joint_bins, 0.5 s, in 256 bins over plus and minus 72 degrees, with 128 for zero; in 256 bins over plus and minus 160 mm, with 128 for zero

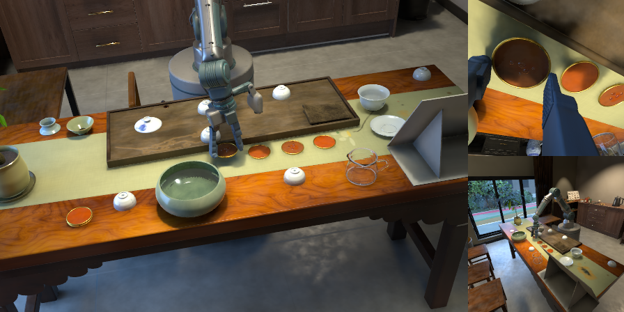R joints 26 31 108 21 34 -34, 555 -199 20, 22 12 -97, 14 98 15, 71. Torso joints 47. Base. Camera 1690 -800 977, -70 36 -61, 50 86 -6

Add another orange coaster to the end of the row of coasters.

128 132 129 131 123 124 193 128 128 128 128
